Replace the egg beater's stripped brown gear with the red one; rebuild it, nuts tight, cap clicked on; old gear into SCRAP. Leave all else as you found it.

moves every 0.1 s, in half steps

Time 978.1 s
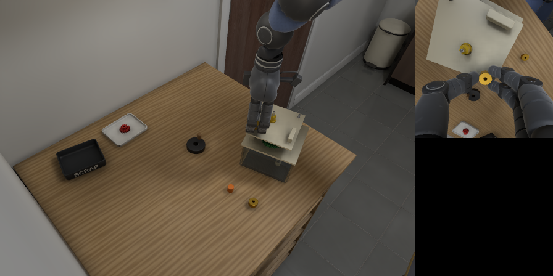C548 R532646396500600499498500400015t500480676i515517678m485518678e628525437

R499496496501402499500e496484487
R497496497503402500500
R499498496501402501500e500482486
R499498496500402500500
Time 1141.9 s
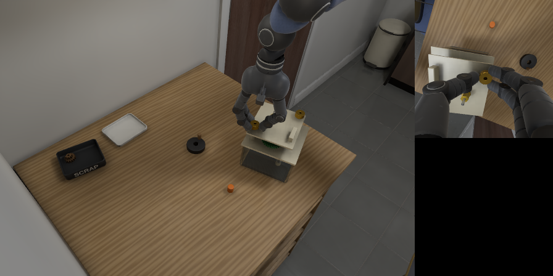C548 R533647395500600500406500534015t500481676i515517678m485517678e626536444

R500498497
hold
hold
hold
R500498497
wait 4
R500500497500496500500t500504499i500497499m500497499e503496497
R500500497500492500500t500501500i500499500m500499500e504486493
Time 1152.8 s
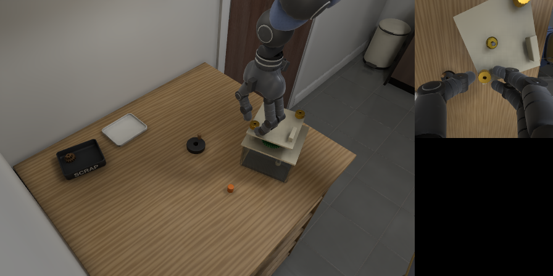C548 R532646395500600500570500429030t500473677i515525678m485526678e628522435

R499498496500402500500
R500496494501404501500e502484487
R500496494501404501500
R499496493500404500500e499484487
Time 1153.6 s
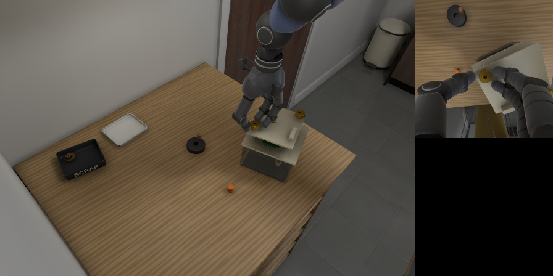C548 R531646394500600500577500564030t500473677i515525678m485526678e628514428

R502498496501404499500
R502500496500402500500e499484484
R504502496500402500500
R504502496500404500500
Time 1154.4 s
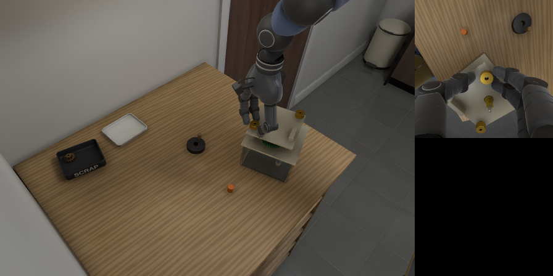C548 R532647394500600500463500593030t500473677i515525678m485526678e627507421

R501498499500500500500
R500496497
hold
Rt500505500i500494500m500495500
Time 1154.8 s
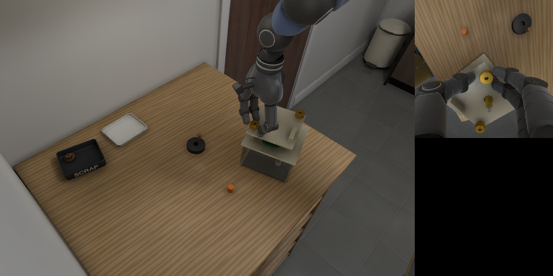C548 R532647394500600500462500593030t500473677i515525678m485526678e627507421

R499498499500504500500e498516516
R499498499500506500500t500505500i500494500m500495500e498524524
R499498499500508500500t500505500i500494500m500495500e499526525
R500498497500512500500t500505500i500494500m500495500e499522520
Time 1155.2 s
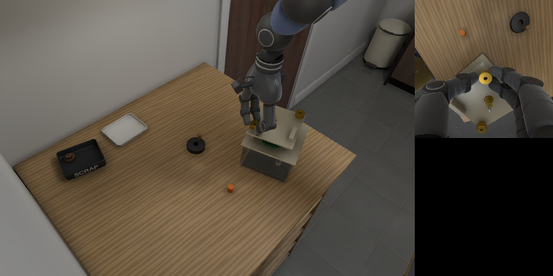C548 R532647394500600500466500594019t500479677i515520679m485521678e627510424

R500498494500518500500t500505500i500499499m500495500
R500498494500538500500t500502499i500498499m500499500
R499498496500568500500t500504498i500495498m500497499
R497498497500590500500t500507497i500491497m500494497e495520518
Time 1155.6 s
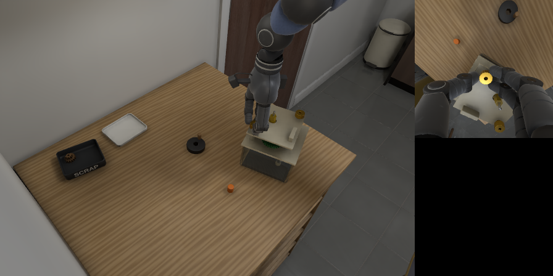C548 R532647394500600500505500600016t500480677i515519679m485519679e628513427

R499498499500596500500t500509497i500490497m500493497
R499496499500598500500
R499496499500598500500e499522517
R499498499500596500500
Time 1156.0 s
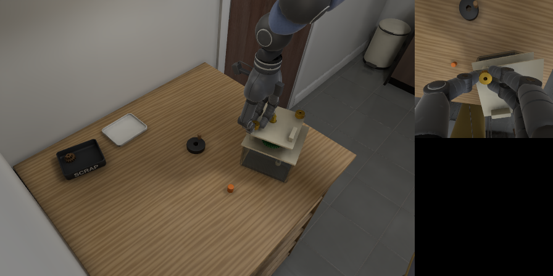C548 R531647394500600500571500570015t500481677i515517678m485518678e627517431

R499496499500598500500
R500496500500596500500e499520517
R500496500500596500500
R499496499500598500500e501520516
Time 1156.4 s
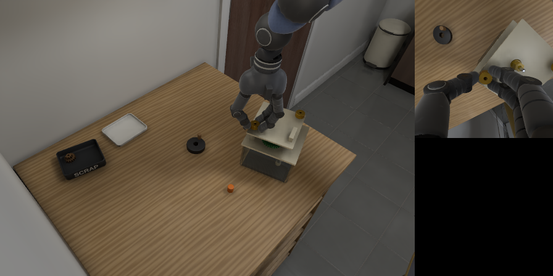C548 R531647395500600500600500504015t500481677i515517678m485518678e627521434

R500498500500598500500
R501496499500596500500e501520516
R501496499499596501500
R501496499500596500500e501520516
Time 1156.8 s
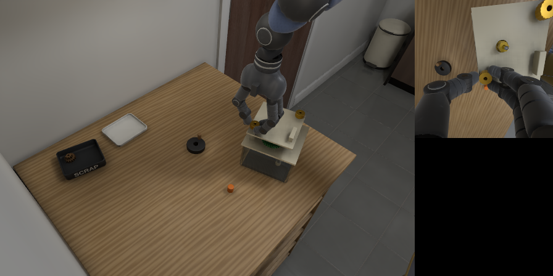C548 R531647395499600500577500436015t500481677i515517678m485518678e628526438

R501496499499594499500
R503496497499592499500e501504504
R503496497500590500500e506496500
R503496497500592500500
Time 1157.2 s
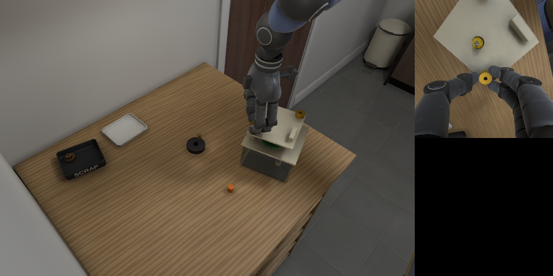C548 R532647396500600500526500403015t500481677i515517678m485518678e628526438

R503496497500592500500e504518513
R503496497500594500500
R504496496500594500500e502516511
R503496494500592500500
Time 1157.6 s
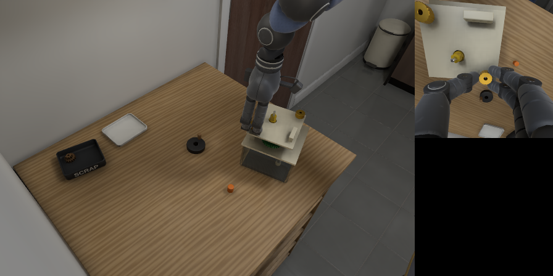C548 R532647396500600500450500414015t500481677i515517678m485518678e628530441

R503496494500592500500e501516513
R502498496499594501500
R502496496499592501500e501516510
R500496494500592500500
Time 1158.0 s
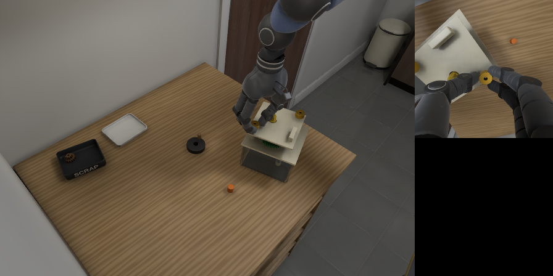C548 R533647395500600500406500467015t500481677i515517678m485518678e628533443

R502496493500594500500
R500496494500594500500e498518510
R500496494500588500500
R500496494500554500500
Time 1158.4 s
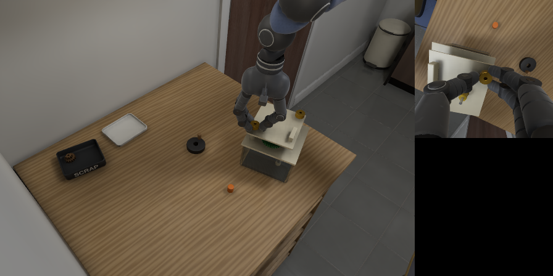C548 R533647395500600500405500531015t500481677i515517678m485518678e626536444

hold
R500496497500502500500
Re503498500
hold
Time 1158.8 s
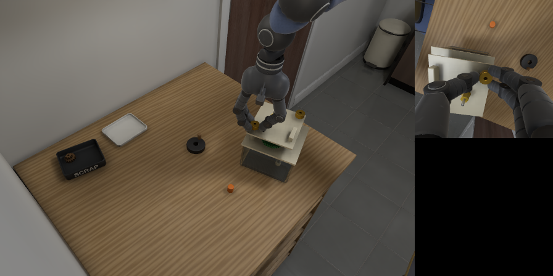C548 R533647395500600500406500534015t500481677i515517678m485518678e626536444

hold
R500496497500496500500t500507497i500494498m500495498e504494499
R500496497500492500500t500502499i500498499m500498499e506482492
R502496496500486500500t500499500i500501500m500501500e508474485
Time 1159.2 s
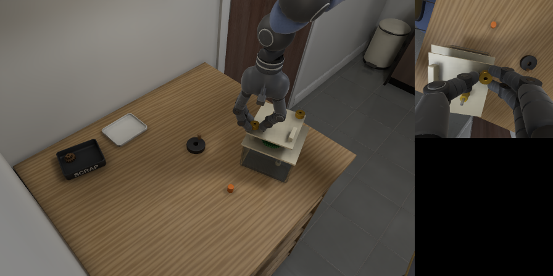C548 R533647395500600500405500530016t500480677i515518679m485518678e627534443

R502494496500474500500t500498500i500502500m500502500
R501494499500446500500t500497500i500503500m500504500e506488495
R500494500501420501500t500496500i500504500m500504500
R500494500501410501500t500494500i500507499m500507500e506486492
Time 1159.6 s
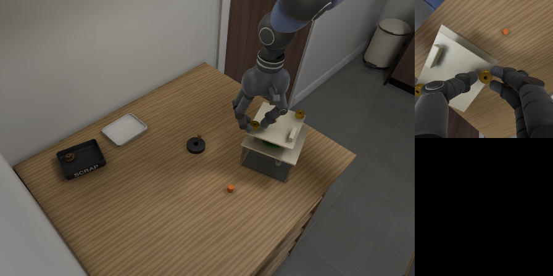C548 R533646395500600500401500485023t500477677i515522679m485523678e628529440

R500494500500408500500i500505499m500504500
R500492500501408499500e503486492
R499496499501410499500i500501500e500486492
R497496497500412500500e501502501
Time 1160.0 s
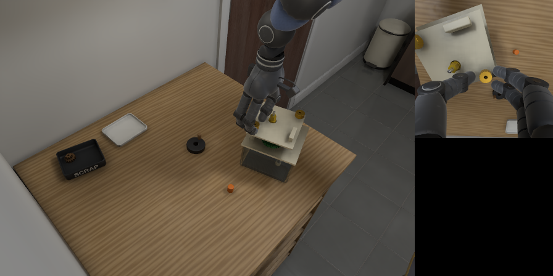C548 R532646395500600500434500425031t500473677i515526678m485526678e628525438

R499498499500412500500i500499500
R500498500501408501500
R499498499501408501500e500490494
R497498497501408499500
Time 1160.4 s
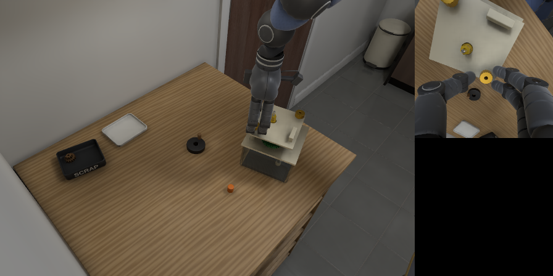C548 R532646396500600499497499400031t500473677i515526678m485526678e629525437

R496496496501408499500e498486489
R496496496501406501500
R499496496501406501500e502486490
R499498496500404500500
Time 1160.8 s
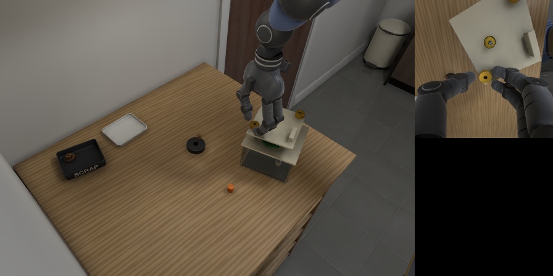C548 R531646396500600500563500423031t500473677i515525678m485526678e628521434

R499498496500404500500e499484487
R499498496501402501500
R500496494503402500500
R502498493501404499500e498484486
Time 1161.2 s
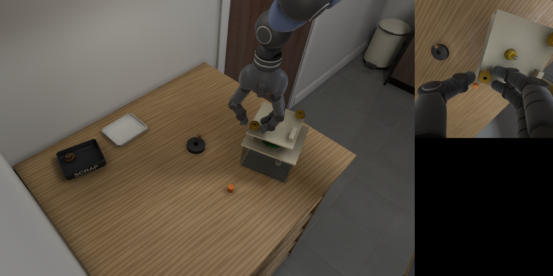C548 R531646395500600500599500486031t500473677i515525678m485526678e628517431

R499496493500404500500
R500496494500404500500e500482486
R502498496500404500500
R500498494501402501500e499482484
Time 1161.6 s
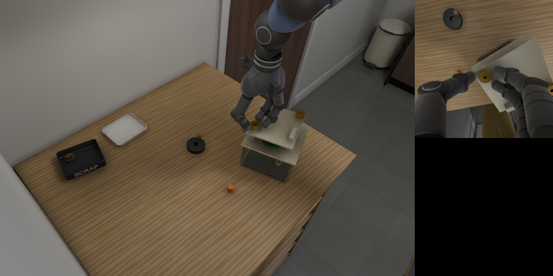C548 R531646395500600500583500556031t500473677i515525678m485526678e627513427

R502498493501404501500
R503496494500404500500e501484483
R503500497500404500500
R503500497500402500500
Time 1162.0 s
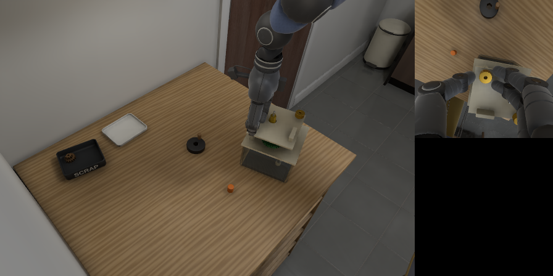C548 R532646394500600500524500597031t500473677i515525678m485526678e627508423

R504502496501402499500e498484483
R503502494501402501500
R502500496501426501500e499488487
R501498499500464500500
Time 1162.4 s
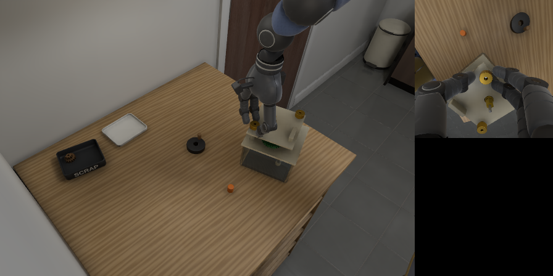C548 R532647394500600500463500593031t500473677i515525678m485526678e627505419

R501498499
hold
hold
R502498496500502500500t500506500i500495500m500495500e500510511
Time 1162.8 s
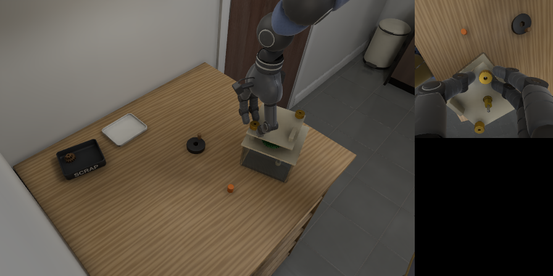C548 R532647394500600500462500593030t500473677i515525678m485526678e627505419

R502498496500504500500e499518520
R500498497500508500500t500506500i500495500e501524524
R499496496500510500500t500506500i500495500m500495500e501526527
R500496497500514500500t500506500i500495500m500495500e500534533
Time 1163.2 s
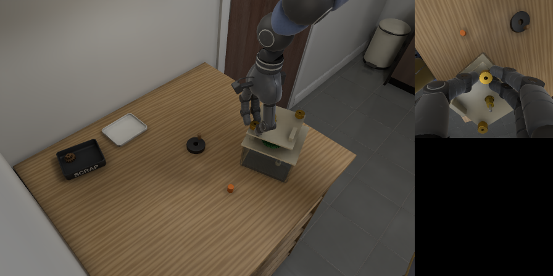C548 R532647394500600500469500595018t500480677i515520678m485520678e627509423

R499498496500524500500t500506500i500500499m500495500e500540538
R499498496500554500500t500503498i500497499m500498499
R499498499500582500500t500508496i500493497m500494497
R499498499501594499500t500513494i500488496m500490496
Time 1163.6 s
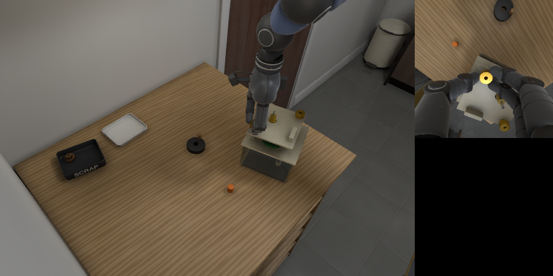C548 R532647394500600500514500599015t500481677i515519678m485518678e628515429

R497498497500596500500t500515494i500488496m500490496e495522518
R497498497500598500500
R499496499500596500500
R500496500500596500500e501522516
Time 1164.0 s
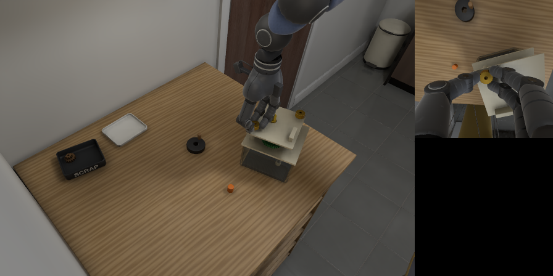C548 R531647394500600500577500563014t500482676i515519678m485518677e627520433

R500496500500598500500
R501496499500596500500e501520516
R501496499500598500500
R501498499500598500500e501520516
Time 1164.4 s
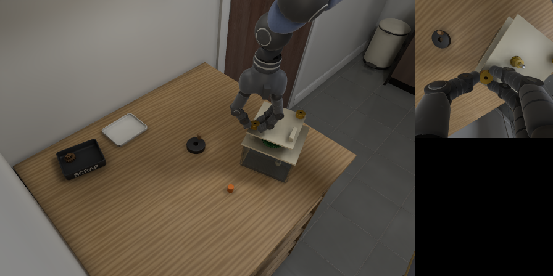C548 R531647395500600500600500495014t500482676i515519678m485517677e627524436

R503498500500596500500
R504496499500598500500e502518514
R504498499500598500500
R504498499499594499500e503504506
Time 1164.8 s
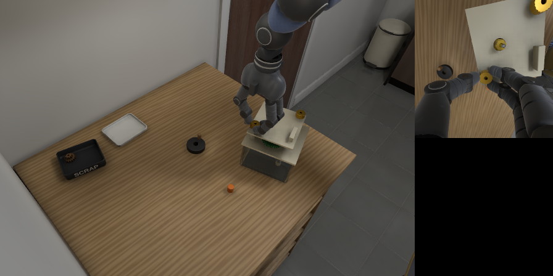C548 R531647396500600500570500429014t500482677i515518678m485517677e627527439

R503498497497590500500
R504496496500590500500e504510507
R506498497500590500500
R504496496500592500500e501516510
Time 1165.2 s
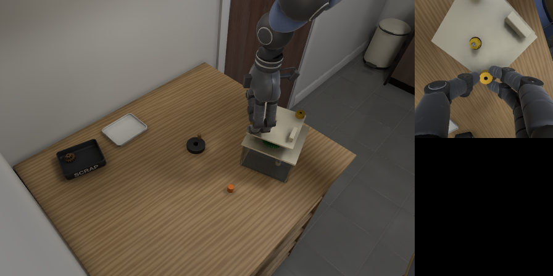C548 R532647396500600500509500400014t500482677i515518678m485517677e628529440

R504498496500592500500
R504498493500592500500e500516511
R504498493499592499500e500516511
R504496493499594499500e500516511
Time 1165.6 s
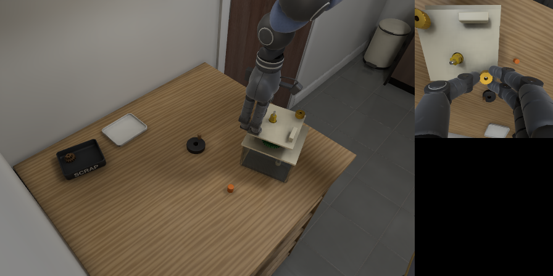C548 R533647396500600500443500418014t500482676i515518678m485518677e628532442

R503496494500594500500e501518513
R502496493500594500500
R500498494499592501500e501516510
R500496494500592500500i500493497m500487496
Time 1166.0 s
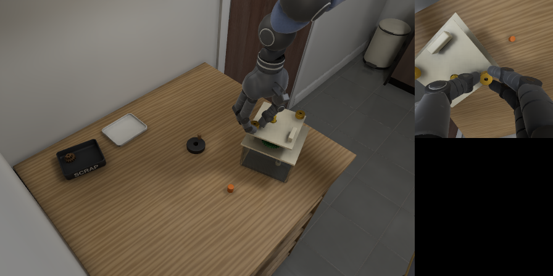C548 R533647395500600500403500475013t500483676i515516677m485521678e627535444

R500496494500594500500
R499498496500594500500e498518510
R500496497499574501500i500496498m500484494
R501496499500534500500
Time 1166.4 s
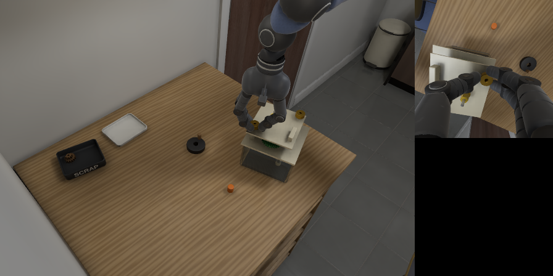C548 R533647394500600500406500533012t500484676i515513676m485523679e627537445

R501498499500492500500i500499500m500482494
hold
hold
hold
hold
